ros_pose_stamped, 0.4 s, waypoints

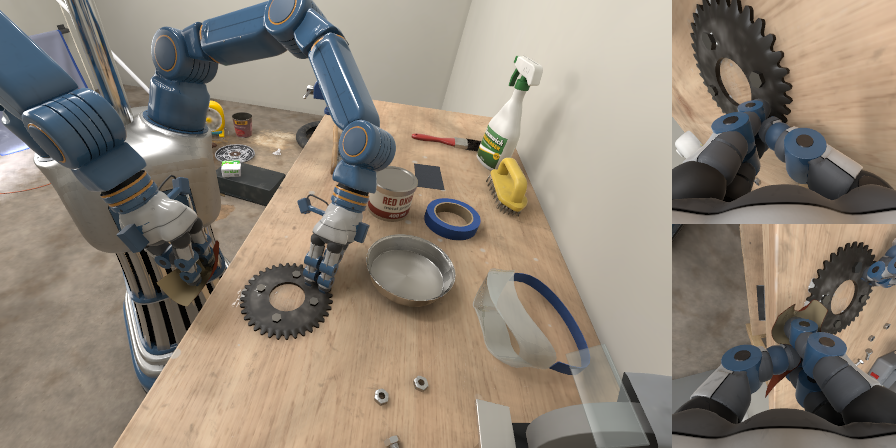R 566 17 68, 30 30 -91, 64 64 42, 0, tips 0 2 104, 19 9 120, -19 9 120. L 637 213 16, 25 -46 -85, -40 75 -52, 0, tips 0 -11 106, 12 -23 124, -16 -23 124. Camera 951 -3 447, -62 45 -65, 54 84 7
right_pose: {position: {x: 0.5658, y: 0.0174, z: 0.0682}, orientation: {x: 0.375, y: 0.901, z: 0.200, w: 0.083}}
right_gripper: {position: 0.0000}
right_thumb: {thumb_x: 0.0000, thumb_y: 0.0025, thumb_z: 0.1039}
right_index: {index_x: 0.0192, index_y: 0.0091, index_z: 0.1199}
right_middle: {middle_x: -0.0191, middle_y: 0.0090, middle_z: 0.1200}
left_pose: {position: {x: 0.6369, y: 0.2131, z: 0.0164}, orientation: {x: -0.232, y: 0.934, z: -0.263, w: 0.067}}
left_gripper: {position: 0.0000}
left_thumb: {thumb_x: 0.0000, thumb_y: -0.0106, thumb_z: 0.1059}
left_index: {index_x: 0.0120, index_y: -0.0229, index_z: 0.1239}
left_middle: {middle_x: -0.0160, middle_y: -0.0229, middle_z: 0.1239}

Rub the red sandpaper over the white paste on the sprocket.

right_pose: {position: {x: 0.5673, y: 0.0178, z: 0.0677}, orientation: {x: 0.375, y: 0.902, z: 0.199, w: 0.082}}
right_thumb: {thumb_x: 0.0000, thumb_y: 0.0053, thumb_z: 0.1013}
right_index: {index_x: 0.0181, index_y: 0.0049, index_z: 0.1180}
right_middle: {middle_x: -0.0133, middle_y: 0.0022, middle_z: 0.1163}
left_pose: {position: {x: 0.6328, y: 0.1862, z: 0.0228}, orientation: {x: -0.266, y: 0.935, z: -0.226, w: 0.062}}
left_gripper: {position: 0.0002}
left_thumb: {thumb_x: 0.0000, thumb_y: -0.0111, thumb_z: 0.1058}
left_index: {index_x: 0.0120, index_y: -0.0093, index_z: 0.1192}
left_middle: {middle_x: -0.0160, middle_y: -0.0129, middle_z: 0.1208}
